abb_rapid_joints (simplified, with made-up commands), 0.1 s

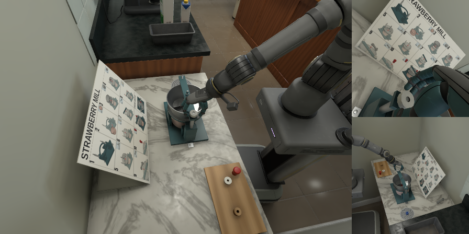R joints -39 12 -27 121 -27 15 45, 490 84 192, -1 0 -100, 99 -11 -1, 34, tips 13 16 105, 20 62 105, 6 63 105. Torso joints 576. Base. Camera 566 455 666, -2 -60 -80, -100 0 3
MoveAbsJ [-39.4,12.5,-27.0,121.4,-26.7,14.8,44.9], v10, fine, tool0;
g_MoveTo 34.0;
Set_thumb [12.8,15.8,104.7];
Set_index [20.2,62.3,105.1];
Set_middle [5.6,62.5,105.3];
Set_torso [575.7];
Set_base [0.0,0.0,0.0];

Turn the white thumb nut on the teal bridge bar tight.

MoveAbsJ [-4.7,10.8,4.3,121.8,1.9,10.8,-4.1], v1500, fine, tool0;
Set_thumb [12.7,16.0,104.7];
Set_index [20.2,61.6,105.1];
Set_middle [5.6,62.4,104.6];
Set_base [-0.1,0.0,0.0];
